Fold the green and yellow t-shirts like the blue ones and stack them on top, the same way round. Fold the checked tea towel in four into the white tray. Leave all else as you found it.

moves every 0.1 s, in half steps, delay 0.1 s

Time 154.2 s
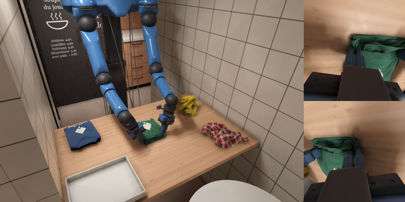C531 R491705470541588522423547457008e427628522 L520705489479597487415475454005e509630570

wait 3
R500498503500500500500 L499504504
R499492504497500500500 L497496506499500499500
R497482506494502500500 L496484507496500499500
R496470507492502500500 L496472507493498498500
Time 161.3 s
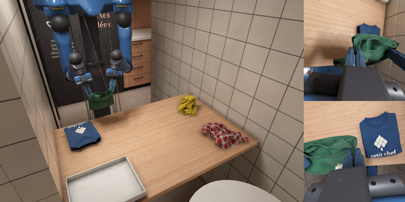C531 R406645500533588465415511448007e352643574 L435645517487580441415460464005e450643618

R438504476497500508500 L438504479501498504500
R430506473498498510500 L430504476501498504500
R428508472497498511500 L426506474500498506500
R426508472496500510500 L423508474500500506500
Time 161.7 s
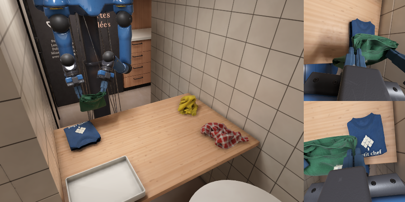C531 R391647495527589463415504447007e353643576 L420647512486580441417458462005e447643611

R426506472496500510500 L426506474501500504500
R430506473497500511500 L430504476501498504500
R438504476496500510500 L437504480500498506500
R447504479497500508500 L445504483
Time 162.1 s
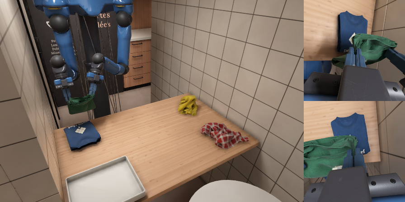C531 R376648489521590461415497447007e355643576 L405648507484580442419456461005e443641604

R462504487498500507500 L462502487500500503500
R478502491 L478500491
R490500496497500503500 L490500498501500501500
L497500500
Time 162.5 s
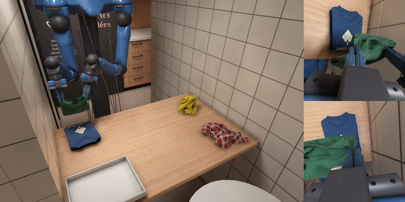C531 R370649486518590460416493447007e355643575 L399649505483580442420455461005e440641601

hold
R500498500
hold
hold
R499500499
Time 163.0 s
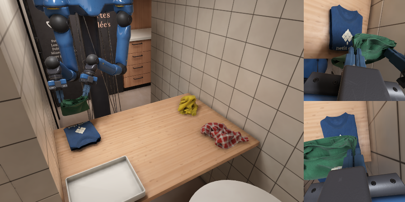C531 R370649486518590459416493447007e355643575 L398649505483580442420455461005e440640601

L501500499
hold
L500498500
hold
hold
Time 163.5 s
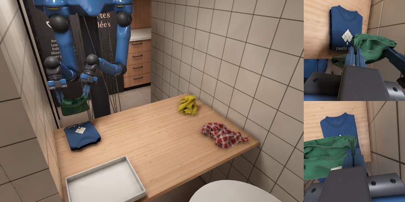C531 R370649486518590459416493447007e355643575 L399648505483580442420455461005e440640601

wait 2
R503500494 L503502494
R507502487 L506504489
R512506480501500501500 L510506482
R515510475 L515508475501500501500
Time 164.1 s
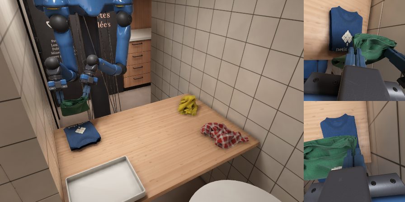C531 R371650484518590460416493447007e355643572 L400649502483580442420455461005e440640600

R516512471 L519512471
R516514471 L519514471
R515514472501500501500 L516514473
R515514478503500500500 L513514476501500501500
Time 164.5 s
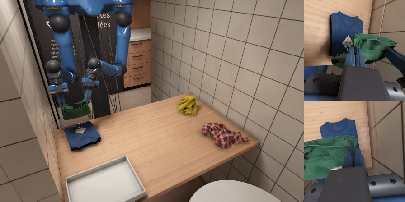C531 R375653477517590461416493447007e356643567 L403652496483580443420455460005e440639596

R512520480 L513520482
R509526483501500501500 L510526485501500501500
R509530486503500503500 L510532487504502501500
R509532489503500503500 L509532489
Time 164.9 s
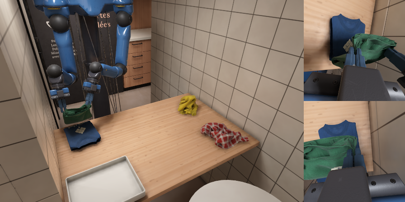C531 R377658473516591463416493446007e356643565 L406658492482581445420455460005e441639595

R506528492 L506526492501500501500
R503520494501500501500 L503520494501500501500
R501508499 L503510497
hold
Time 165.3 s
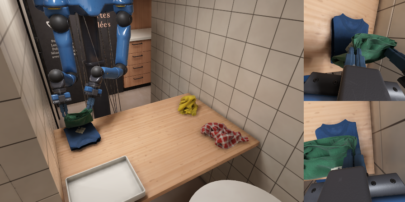C531 R378663472515592464416493446007e356643564 L407663490481582446421455460005e442639595

hold
R500500500
hold
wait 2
R501504496503500500500 L503506497501500501500
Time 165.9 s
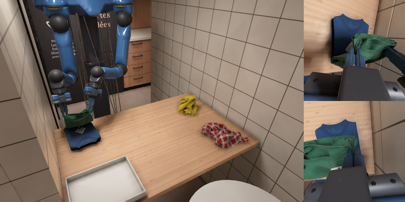C531 R378663472515592464416493446007e356643564 L407663490481582446421455460005e442639595

R506512492504500501500 L506514492503500503500
R510522485506500503500 L509522483506502503500
R513530479507500504500 L512528478508502503500
R515534475508500506500 L516534476510502504500
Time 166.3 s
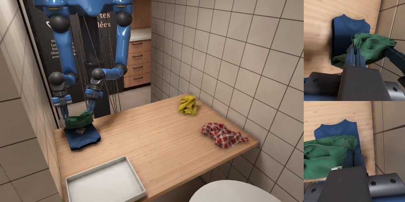C531 R380668469514594468416494446007e357643560 L409668487479584450421455458005e442638591

R515536475508502506500 L516536476508502506500
R513534476510502504500 L515534478508502506500
R513532479510500504500 L513532479510502504500
R513532479508500506500 L516534479510502504500
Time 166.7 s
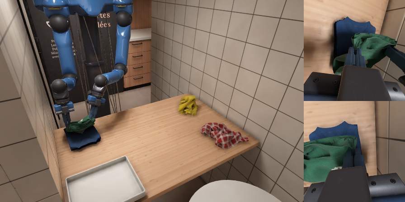C531 R383676463510596475416495446007e360642552 L412675482475586456422455457005e443636585

R513534479510500507500 L513534479510502507500
R513534479511500506500 L515534480511502506500
R512534480510500504500 L513532482510502504500
R510530485508500506500 L512530483508502506500
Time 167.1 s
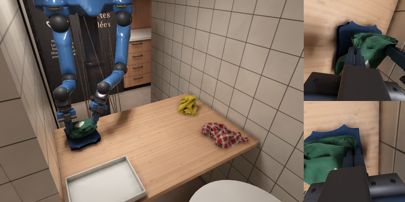C531 R386684459505598483416495446007e362640545 L415683477470588464423455454005e444632578

R509528486508500506500 L509530486508504506500
R509528489510500504500 L509528489510502504500
R507528490510500504500 L507526490510502504500
R506526489508500506500 L506526492507502504500
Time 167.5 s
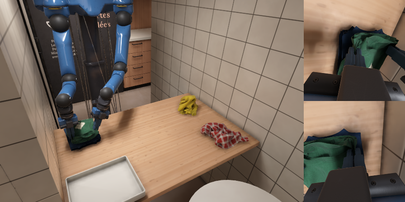C531 R388690456501600490416496445007e365637538 L417690474466589471424455453005e445628570

R504522490507500504500 L506524492507502504500
R503516494506500503500 L504516493506502503500
R503510497 L503510497504500501500
R503504500501500501500
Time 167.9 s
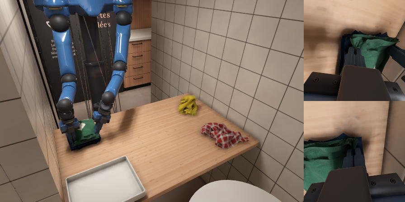C531 R389694454499600495416496445007e366636534 L418694473463590475425456452005e446624565

R501502501 L500500500
hold
hold
R500502500500500500521 L501500499500500500527
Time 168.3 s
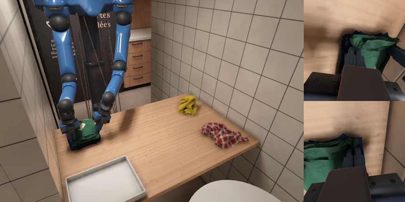C531 R389694454498600495416496445007e366635533 L418694473463590475425456451005e446624565

R497502500 L503500500
R496500499 L506498503
R496500499 L507498504
R494498497499500501500 L508496503
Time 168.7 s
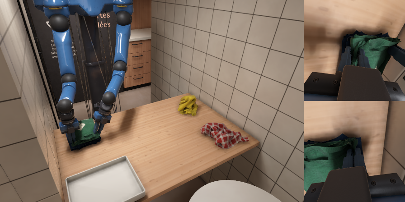C531 R388694454498600495417496445019e366635533 L419694473463590475425456452032e446625566

R493498496 L510496504
R494496497500500503500 L510496507
R494494497499500504500 L511496509
R494494497 L511494506
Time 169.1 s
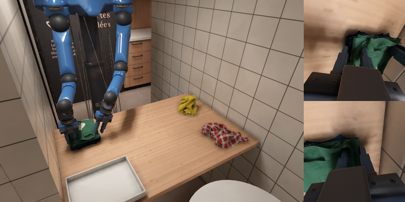C531 R387693453496600494417493445028e366635533 L421693475463590475425456451032e447626568

R493494498499500501500 L511494506
R494492497 L510494507
R494492497499500501500 L511494506
R496490499 L513494507
